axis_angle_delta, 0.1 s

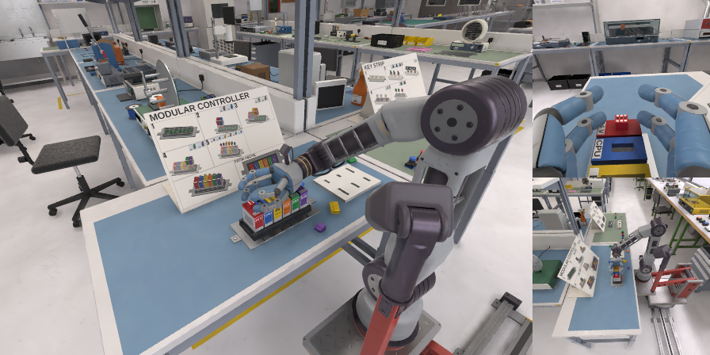R 605 231 112, 1 99 -13, 100 -1 -2, 40, tips 18 -28 146, 18 28 146, -18 28 146, -18 -27 146. Base. Camera 137 493 520, 69 -46 -55, -57 -82 -4

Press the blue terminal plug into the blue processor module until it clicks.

position: 0.5 -0.9 1.4; rotation: -0.76 0.64 -0.11 4.6; thumb: 0.0 0.0 0.0; index: 0.0 0.0 0.0; middle: 0.0 0.0 0.0; ring: 0.0 0.0 0.0
base: 0.0 0.0 0.0
